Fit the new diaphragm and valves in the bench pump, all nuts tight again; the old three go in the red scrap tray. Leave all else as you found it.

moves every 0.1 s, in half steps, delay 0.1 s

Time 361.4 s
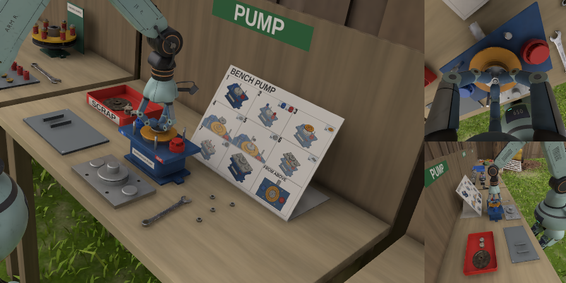C528 R479654553500600500500500400016t500483633i514508632m487507632e422536517

R500500500500388500500
R500500500500388500500
R500500500500388500500m499501500
R500500500500388500500
R500500500500388498500m499501500
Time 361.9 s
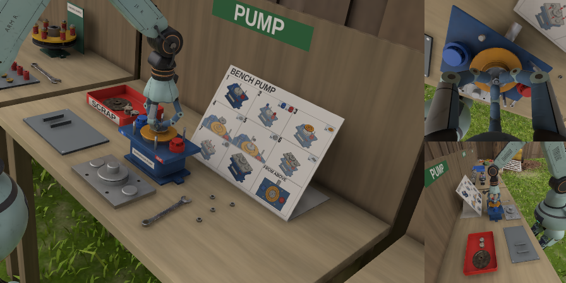C528 R479654553500600500586500450017t500483633i515508632m486508632e422536516

R500500500500386498500
R500500500498390500500
R500500500498388500500
R500500500498390500500
R500500500500390500500i500501500
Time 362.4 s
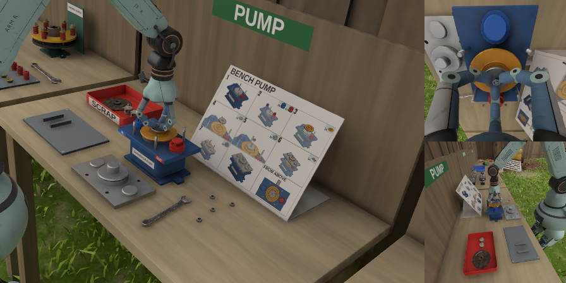C528 R479654553500600500591500541017t500483633i515508632m486508632e422536517

R500500500500388500500
R500500500498388500500
R500500500498388500500
R500500500500390500500
R500500500500388500500
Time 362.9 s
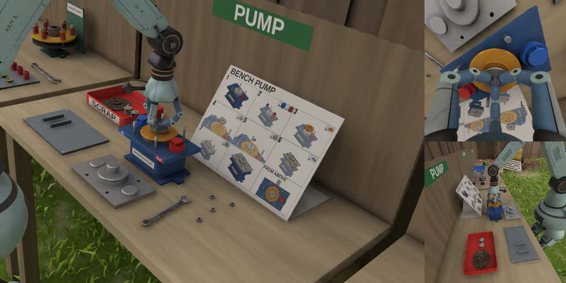C528 R479654553500600500510500599018t500483633i514509632m486508632e422536516

R500500500500388498500
R500500500498388498500
R500500500498390500500
R500500500498388500500
R500500500500388500500
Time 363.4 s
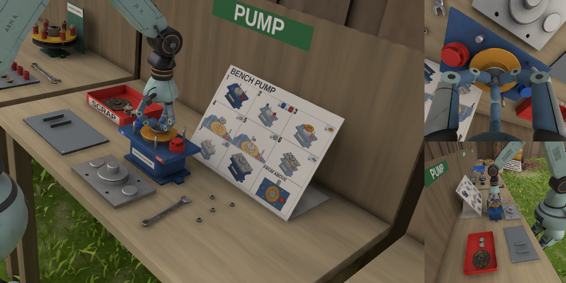C528 R479654553500600500419500559018t500483633i514509632m486508632e422536517

R500500500500392500500
R500502500500418500500
R500502500500450500500
R500502500500476500500
R500500500500492500500
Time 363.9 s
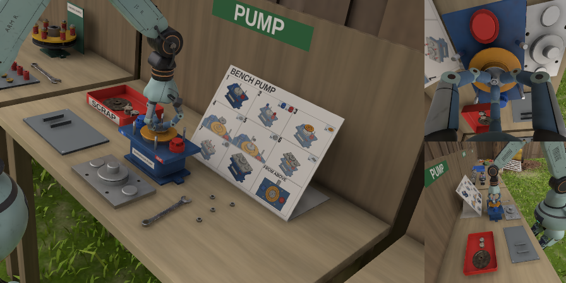C528 R479654553500600500401500489018t500483633i514509632m486508632e422536517

hold
R500500500
Rt500506499i496497500m504498500
R500500500500508500500
R500500500500516500500t500503499m504498500
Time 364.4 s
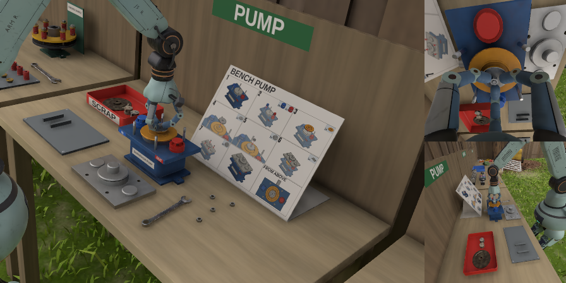C528 R479654553500600500401500490012t500486633i512507633m488507632e422536517

R498500500500526500500t500499499i496498500m504498500
R498500500500538500500t500502499i499499499m501499499
R500500498500568500500t500505497i497498497m503498497
R500500498500596500500i496498497m503498497
R500500500500610500500m503497497
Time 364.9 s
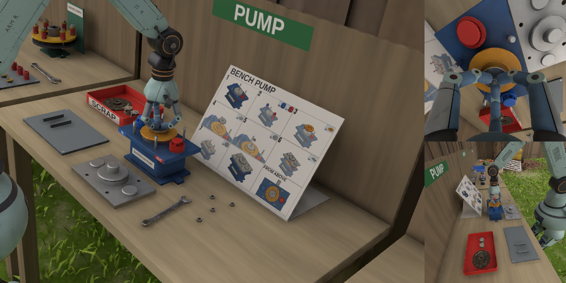C528 R479655553500600500413500550009t500486633i510506632m489507632e422536517

R498500500500612500500t500504498
R498500498502612500500
R500500498502610500500
R500500498500612500500
R498500498500612500500
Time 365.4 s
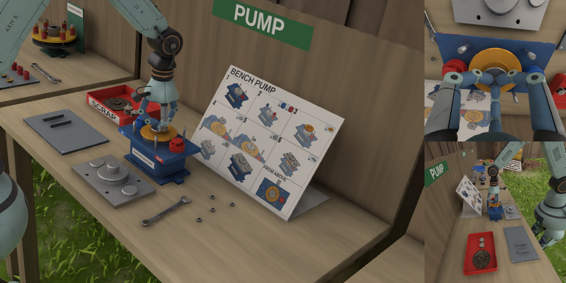C528 R479655553500600500490500599009t500487632i510506632m489507632e422536517

R498500498502612500500
R498500498502612500500
R498500498502612502500
R498500498502612502500
R498500498500612500500
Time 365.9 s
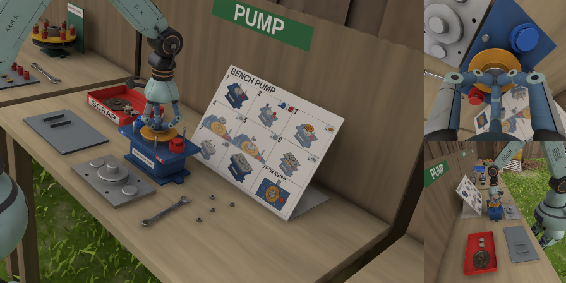C528 R479655553500600500581500559009t500488632i510507632m489508632e422536517

R498500498500612500500t500502499m505495497
R498500498502612500500
R498500498502612500500
R498500498500612500500i496497497m504495497
R498500498500612500500m503495497
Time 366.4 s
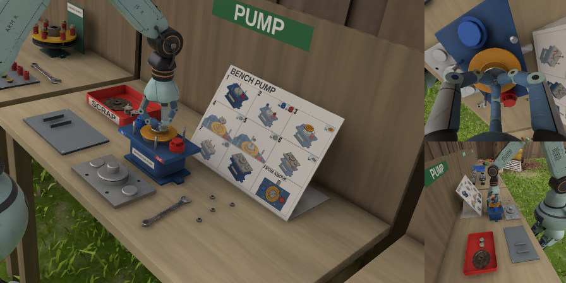C528 R479655553500600500586500450009t500488633i511506632m490507632e422536517

R496500500502610500500
R496500500502612500500
R498500500502612500500
R498500500500612500500
R498500500500610500500
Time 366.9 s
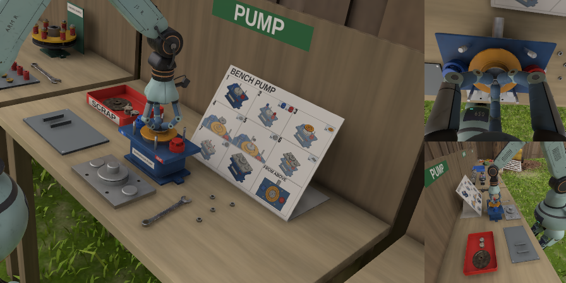C528 R479655553500600500510500401009t500487633i511506632m490506632e422536517

R498500500502612500500
R498500500502612500500
R498500500500604500500
R498500500500564500500
R498500500500526500500
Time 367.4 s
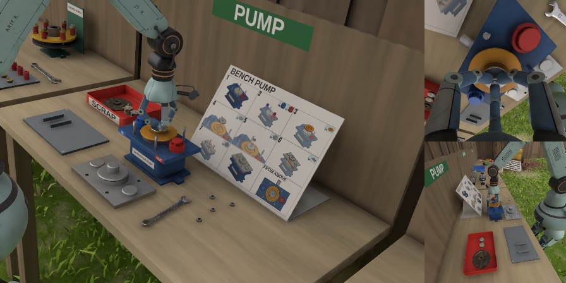C528 R479655553500600500427500431009t500486633i511506632m490505632e422536517

hold
Rm503498498
R498500500500496500500t500503499i496499498m502499499
R498500500500490500500t500501499i499500499m501500499
R498500500500478500500t500499500i501501500m499500500
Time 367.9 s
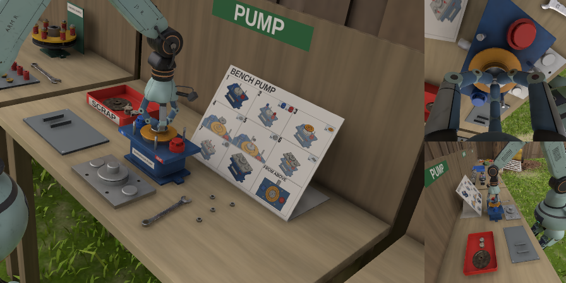C528 R479655553500600500430500429010t500486633i511506632m490506632e422536517

R498500500500444500500t500497500i503502500m497501500
R500500500500408500500t500497500
R500500500500392500500
R500500500500388500500m499501500
R500500500500386500500m499501500
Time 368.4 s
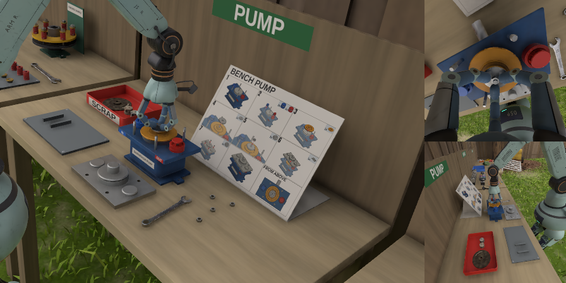C528 R479655553500600500499500400016t500483633i514508632m487506632e422536517

R500500500500386498500
R500500500498390498500
R500500500498390500500
R500500500500388500500
R500500500500388500500
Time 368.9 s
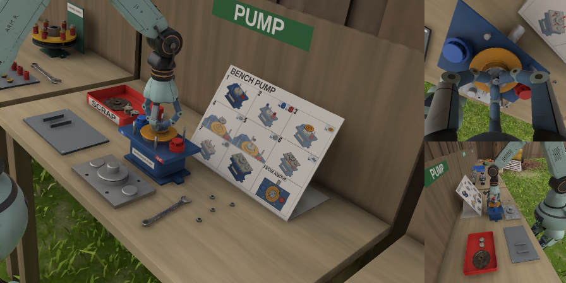C528 R479655553500600500587500450017t500483633i514508632m486507632e422536517

R500500500498388500500
R500500500498388500500
R500500500500388500500m499501500
R500500500500388500500t500500499
R500500500498388500500
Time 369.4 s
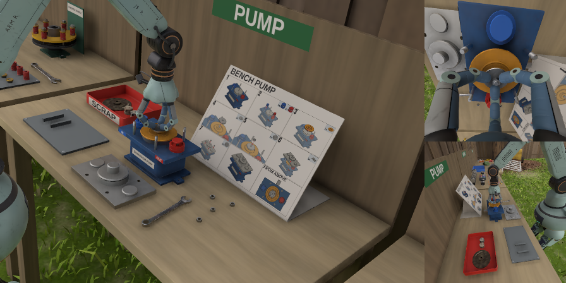C528 R479655553500600500587500550017t500483633i514508632m486508632e422536516

R500500500498388500500
R500500500500388500500m500500501
R500500500500388500500i500501500
R500500500500388500500
R500500500498388498500
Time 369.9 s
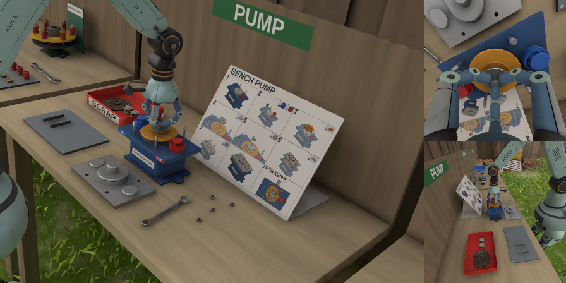C528 R479655553500600500501500600018t500483632i514508632m485508633e422536517

R500500500498386498500
R500500500500388500500
R500500500500388500500
R500500500498388500500
R500500500498388500500
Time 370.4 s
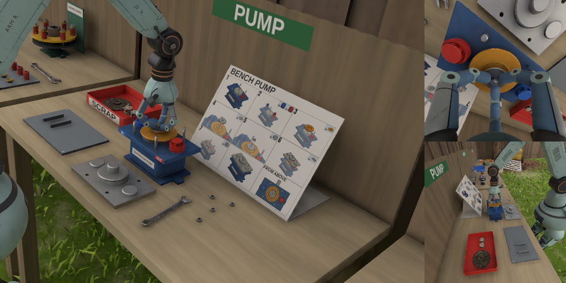C528 R479655553500600500413500550018t500483632i514509632m485508633e422536517

R500500500500394500500
R500500500500420500500
R500502500500446500500
R500502500500474500500
hold
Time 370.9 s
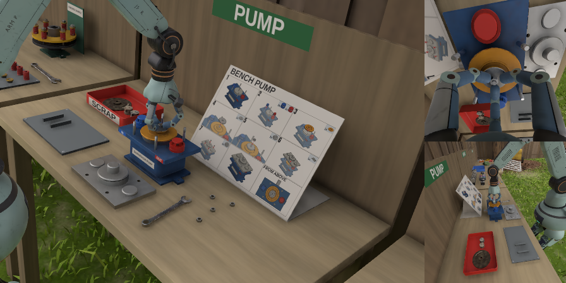C528 R479655553500600500401500487018t500483632i514509632m485508633e422536517

hold
R500500500500508500500t500505500i496497500m505498500
R500500500500516500500
R500500500500526500500t500502500i496497500m505498500
R498500500500538500500t500498500i496497500m500500499
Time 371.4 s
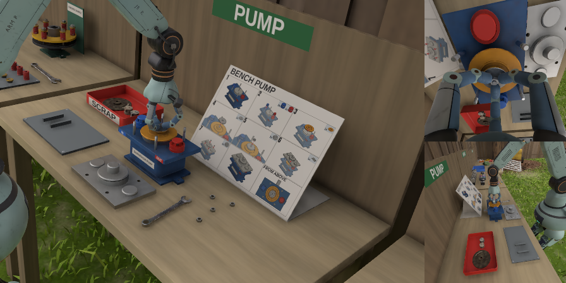C528 R479655553500600500400500499011t500485633i511506633m489507633e422536517

R498500500500568500500t500501499i499500499m501499499
R500500500500596500500t500504498i497499498m503497497
R502500500500610500500t500506497i497499497m505496497
R500502500502612500500
R500500500502612500500t500503498
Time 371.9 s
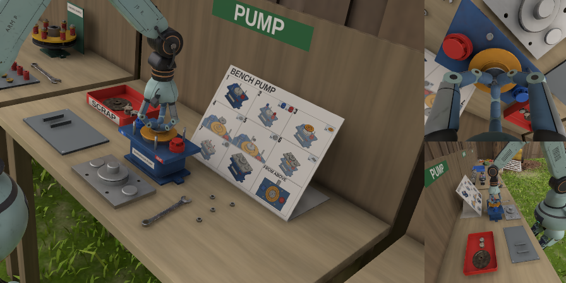C528 R479655553500600500434500575009t500486632i510506632m489507632e422536517

R500500498500610500500i497498498
R500500498500612500500
R498500498500612500500
R498500498502612500500
R498500498502612500500
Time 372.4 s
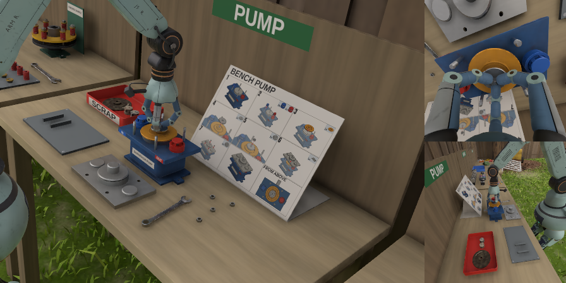C528 R479655553500600500530500595009t500486632i510506632m489507633e422536517

R498500498502612502500
R498500498502612502500m504495497
R498500498500612500500t500502499
R498500498500612500500
R498500498502612500500
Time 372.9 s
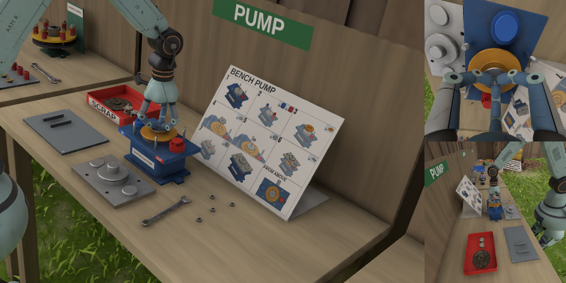C528 R479655553500600500598500521009t500487632i510506632m490508633e422536517

R496500498502612500500m504495496
R496500498500610500500
R496500498500610502500i496497497
R496500498502612500500i495497497
R496500500502612500500
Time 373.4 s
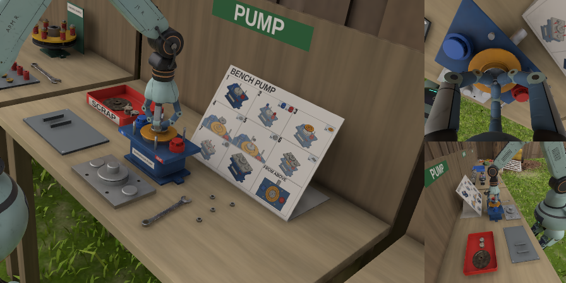C528 R479655553500600500559500419009t500487632i511506633m490507632e422536517

R496500500500610500500m503496498
R498500500500612500500
R498502500502614500500
R498502500502612500500i494497496
R498500500500612500500
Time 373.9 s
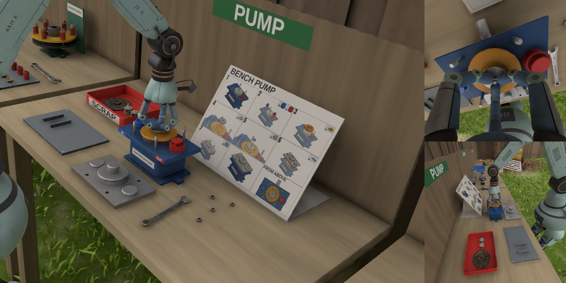C528 R479655553500600500469500405009t500486632i511506632m490506632e422536517

R498500502500604500500i494498496
R498500502500564500500
R498500500500526500500
hold
hold
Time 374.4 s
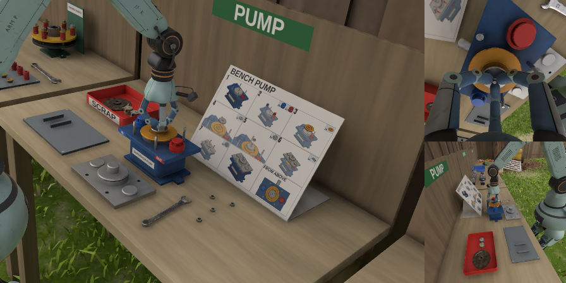C528 R479655553500600500426500432009t500486632i511506632m490505632e422536517

R500500500500492500500t500502499i496498497m502499499
R500498500500478500500t500501500i499499499m501500500
R498498500500444500500t500499500i501501500m499501500
R498500500500410500500t500497500i503502500m497502500
R500500500500394500500
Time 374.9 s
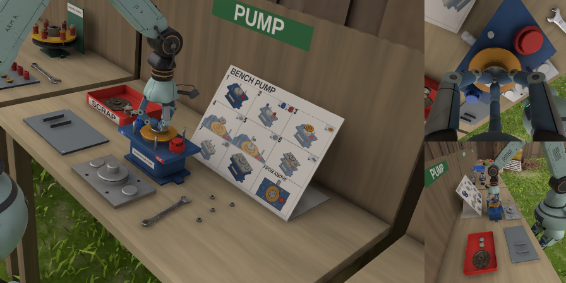C528 R479655553500600500459500409012t500485633i512507632m489506632e422536517

R500500500498392500500t500498500m498501500
R500500500498392500500t500500499
R500500502500392500500t500501500
R500500500500392500500
R500500500500392500500
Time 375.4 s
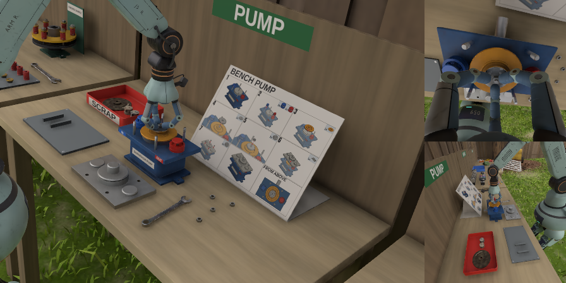C528 R479655553500600500556500417015t500484632i514508632m487507632e422536517

R500500500500392500500
R500500500500392500500t500499500i500499500
R500500500500390500500
R500500500500390500500m499501500
R500500500498390498500i501501500m498501500
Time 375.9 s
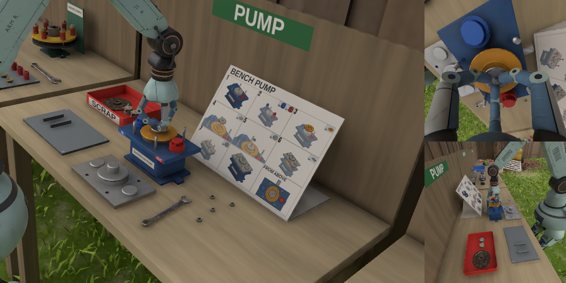C528 R479655553500600500599500513016t500483632i514507632m487507632e422536516

R500500500498392498500
R500500500500392500500
R500500500500392500500
R500502500498392500500
R500500500498390500500
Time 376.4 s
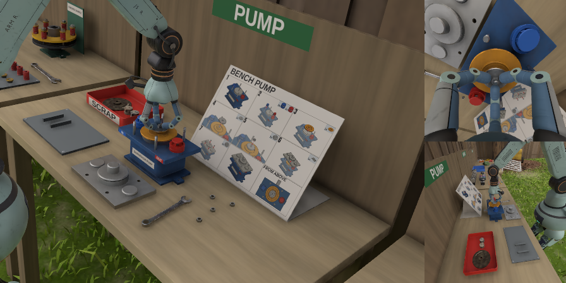C528 R479655553500600500541500591018t500483632i515508632m485508632e422536517

R500500500500392500500
R500500500500392500500
R500500500498392500500
R500500500498392498500
R500500500500392500500
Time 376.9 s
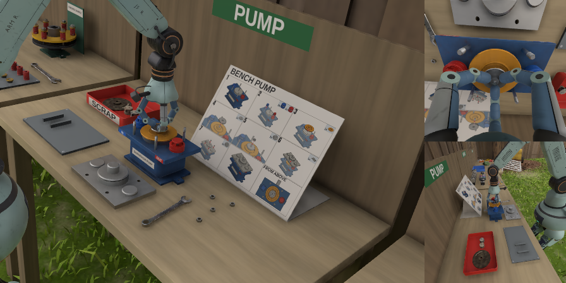C528 R479655553500600500443500582018t500483632i515508632m485508632e422536517

R500500500500392500500
R500500500500392500500
R500500500498390498500
R500500500498392498500
R500500500500398500500
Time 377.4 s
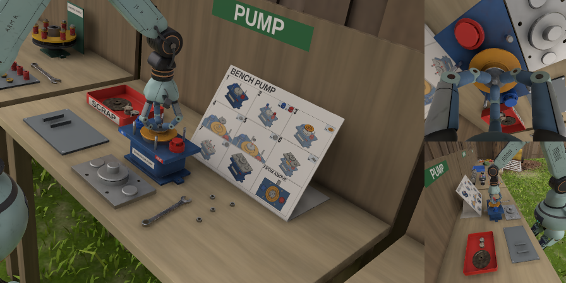C528 R479655553500600500400500506018t500483632i515508632m485508632e422536517

R500502500500420500500
R500502500500450500500
R500502500500474500500
R500500500
hold
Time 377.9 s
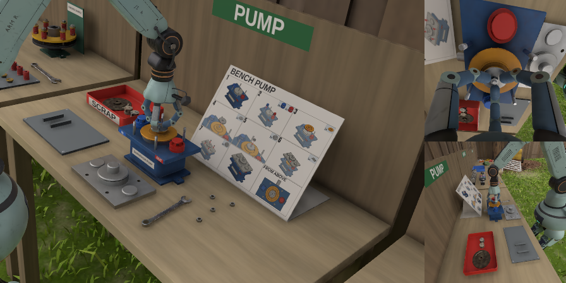C528 R479655553500600500407500464018t500483632i515508632m485508632e422536517

hold
R500500500500508500500t500505500i496498500m504498500
R500500500500516500500
R500500500500526500500t500500501m504498500
R498500500500538500500t500498499i496498500m504498500
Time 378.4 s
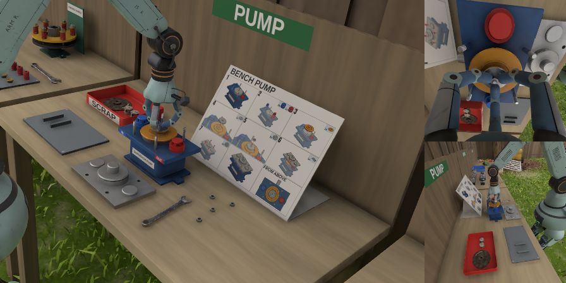C528 R479655553500600500402500478012t500485633i512507633m489506633e422536517

R498502500500566500500t500504497i496498497m504498497
R500502500500594500500t500513492i487492489m513492489
R502500500502608500500t500520486i480488480m520488479
R500500498502608500500t500519486i479488479m521487478
R500500498500608502500m521486478
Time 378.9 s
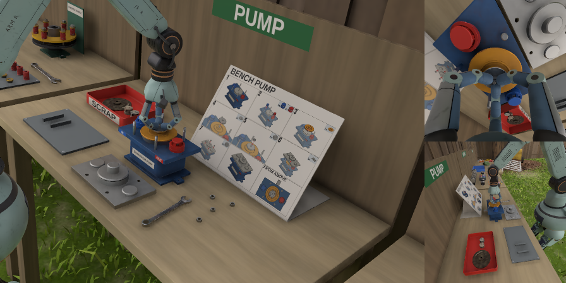C528 R479655553501600500416500554008t500487632i510506631m491507631e422536517

R498500498500608502500
R498500498500608500500
R498500498502610500500
R498500496502608500500
R498500496502608502500
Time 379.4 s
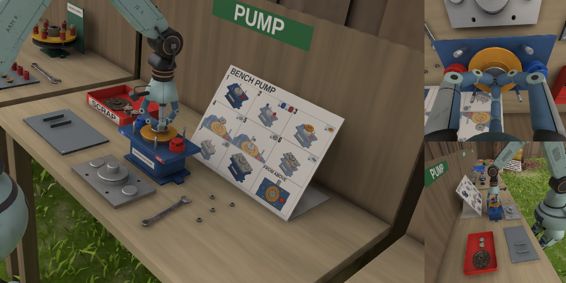C528 R479655553501600500502500600008t500488632i510506631m491507632e422536517

R496500498500608502500
R496500498500608500500i479486478m521484477
R496500498500610500500
R496500498502608500500
R496500498502608500500
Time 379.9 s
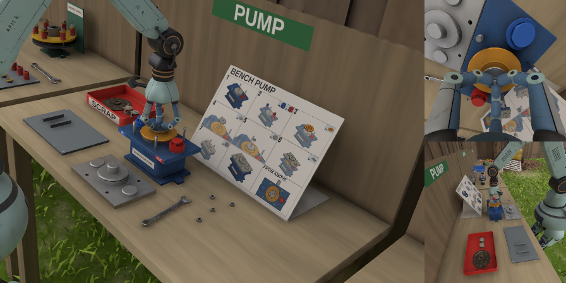C528 R480655553500600500586500551008t500488632i510506631m491507632e422536517

R496500498502608500500
R496500498500608502500
R494500499500608502500
R494500499502608500500
R494500501502608500500
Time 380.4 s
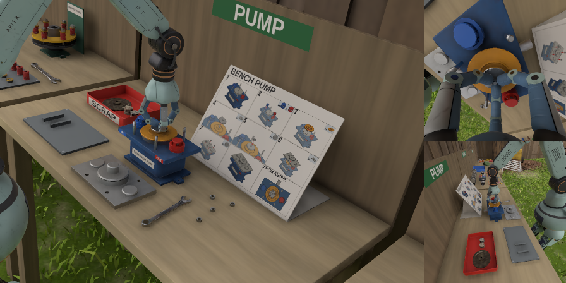C528 R480655553500600500589500454008t500488632i510506631m491507632e422536517

R496500500500608500500
R496500500500608500500m520483477
R496500500500610500500
R496500500502610500500
R496500500502610500500
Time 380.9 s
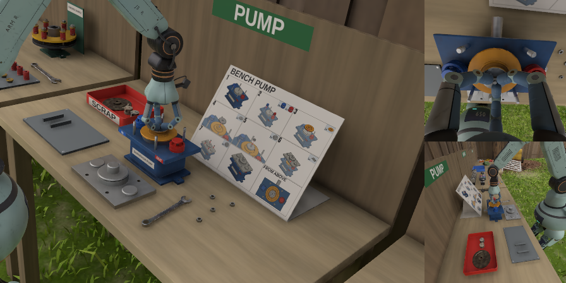C528 R479655553500600500508500400008t500487632i510506632m491507632e422536517

R496500500500610502500
R498500502500610502500
R498500500500602500500
R498500500500564500500i477487477m519482476
hold
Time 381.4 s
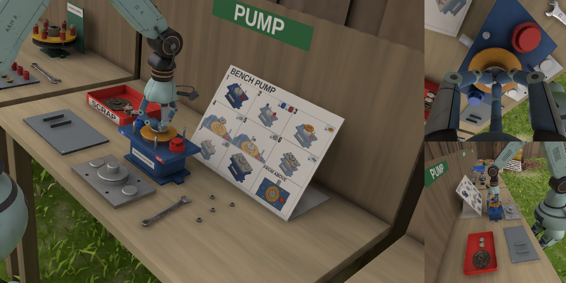C528 R479655553500600500428500431009t500486633i513504632m493508632e422536517

hold
Ri475490477m517481477
R500498500t500515489i480492484m516487483
R500492500t500505496i492497495m505494495
R500482500500500500500t500499500i501500500m499500500
R500476500500486498500t500497500i503502500m497502500
R500476500500468498500t500494500i505503500m495503500
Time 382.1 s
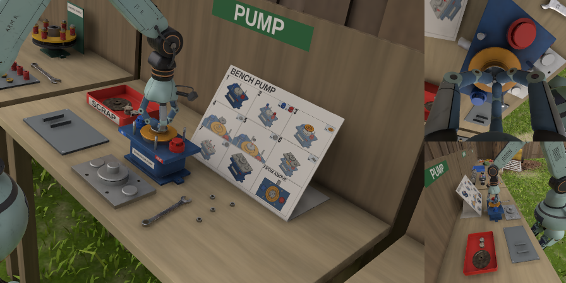C528 R479652553500600500431500428010t500485633i512504632m492507632e421535516

R498480498500440500500t500491500i508506501m489505501
R495480495500416502500i506506500
R489478489500404500500m492502500
R482478484500400500500t500499500m496500500
R475486477498402500500i500501500
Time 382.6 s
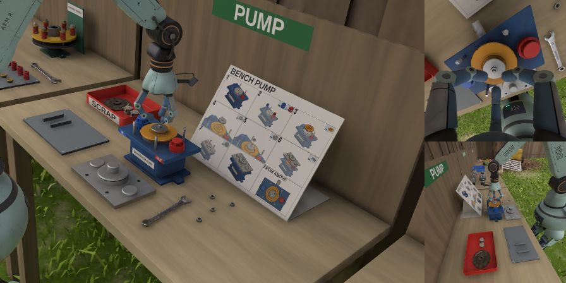C528 R477647551500600500489501401029t500477633i520510632m482512632e417532513

R470490471498402500500
R464496466498404500500
R461500464500402500500
R459504463500400500500
R461508464498402500500
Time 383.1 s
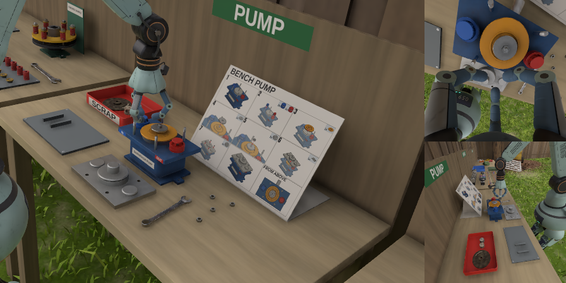C528 R468645543500600501573500432030t500477633i520511632m481511632e408527507

R461512464498402500500
R462514466498402500500
R464520466498402500500
R466526468498402500500
R471532473498402500500
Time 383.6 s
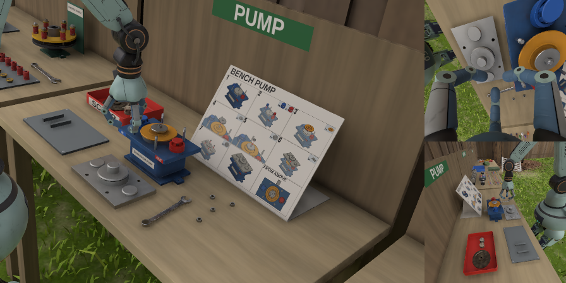C528 R457650532501600500597499525030t500477633i520511632m481511632e403525503

R475538477498402500500
R479542480498402500500
R486544486498400500500
R491540493500400500500
R496536497500402500500
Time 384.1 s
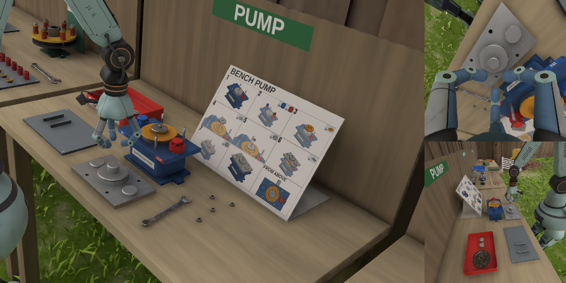C528 R452661527500600500538500592030t500477633i520511632m481511632e407526505

R498528498498402500500
R498522498498408500500
R498512500500442500500
R500504500500480500500
hold
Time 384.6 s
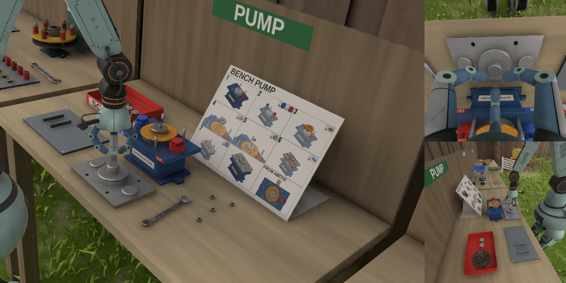C528 R452666527500600500477500597030t500477633i520511632m481511632e411528507

R500500500
R500502500t500495499i505503500m495503500
R500506500t500489503i515509510m484509510
R500512500t500480512i525515514m475515514
R500516500t500472514i523514512m477513512
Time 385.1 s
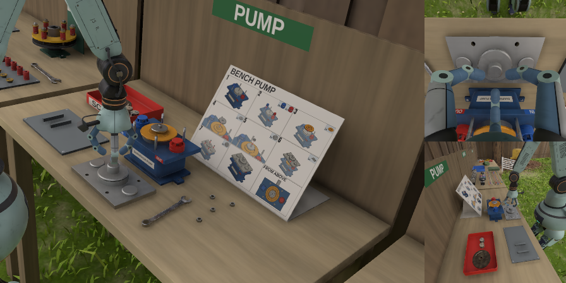C528 R452667527500600500477500597057t500466637i532519641m467519641e412529508

R500518500i516509506m484509506
R500526500t500487503
R500534500i503502500
R500536500
R500534500
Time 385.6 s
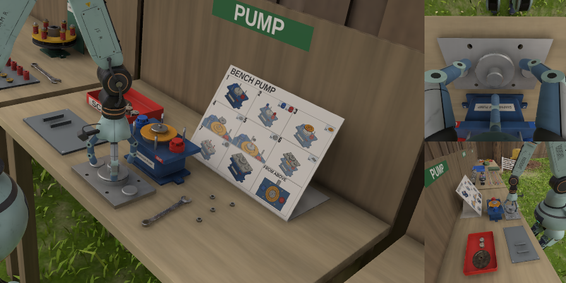C528 R452676527500600500477500597095t500444647i548528646m452528647e419533511

R500528500
R500522500
R500512500
R500504500
hold
